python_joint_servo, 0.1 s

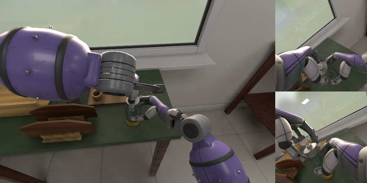R joints 21 13 -7 122 45 -50 42, 467 -38 73, 16 88 -45, 98 -17 0, 53, tips 15 12 124, 21 79 125, 4 80 125, -12 78 122. L joints 123 22 -102 119 51 -78 94, 466 -34 136, 0 -1 -100, -98 18 0, 56, tips 15 -11 125, 23 -82 126, 6 -83 125, -10 -40 66. Torso joints 406. Base. Camera 174 -11 486, 68 -9 -73, -14 -99 0
right.servo_j([0.372, 0.225, -0.128, 2.128, 0.780, -0.878, 0.727])
right.gripper.move(0.053)
right.move_thumb(0.015, 0.012, 0.124)
right.move_index(0.021, 0.079, 0.125)
right.move_middle(0.004, 0.080, 0.125)
right.move_ring(-0.012, 0.078, 0.122)
left.servo_j([2.152, 0.391, -1.787, 2.079, 0.895, -1.362, 1.642])
left.gripper.move(0.056)
left.move_thumb(0.015, -0.011, 0.125)
left.move_index(0.023, -0.082, 0.126)
left.move_middle(0.006, -0.083, 0.125)
left.move_ring(-0.010, -0.040, 0.066)
torso.move(0.406)
base.move(0.000, 0.000, 0.000)

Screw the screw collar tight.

right.servo_j([0.378, 0.224, -0.126, 2.135, 0.776, -0.889, 0.734])
right.gripper.move(0.038)
right.move_thumb(0.016, 0.054, 0.111)
right.move_index(0.020, 0.056, 0.121)
right.move_middle(0.004, 0.068, 0.123)
right.move_ring(-0.011, 0.072, 0.120)
left.servo_j([2.165, 0.231, -1.778, 1.983, 1.003, -1.653, 2.043])
left.gripper.move(0.057)
torso.move(0.401)
